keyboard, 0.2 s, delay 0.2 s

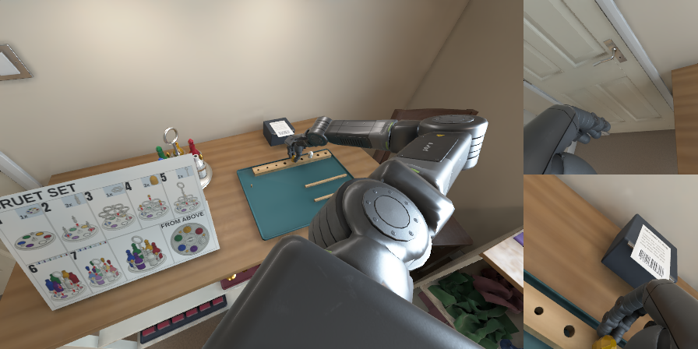R 147 560 621, 0 100 0, -35 0 94, 15, tips 15 31 125, 24 60 126, 6 62 125, -10 41 65, -22 39 59. L -579 145 78, 0 100 0, 81 0 -59, 96, tips 15 12 123, 21 -106 124, 4 -106 125, -13 -107 122, -28 -104 102. Base. Head -54 46. Camera 604, 2 73 68, 100 -2 0

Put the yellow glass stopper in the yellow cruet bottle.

R> r3 x15 ring 0 0 -2 little 1 1 -2
